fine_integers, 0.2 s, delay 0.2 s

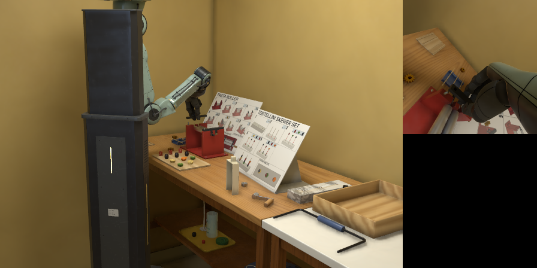R 480 -200 1020, 17 -18 -97, 72 69 0, 10, tips 19 42 148, 31 70 150, 9 71 150, -13 51 67. Base. Camera -2002 -795 1523, 95 22 -23, 22 -97 1
48022,-19996,102025,11365,26779,-1390,952,1937,4171,14830,3127,6995,15004,862,7071,14961,-1342,5103,6725,0,0,0

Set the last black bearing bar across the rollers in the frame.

48069,-20091,101391,11496,26739,-1273,0,2423,7816,13142,2766,5124,14200,688,5282,14063,-1340,5107,6718,-16,0,0
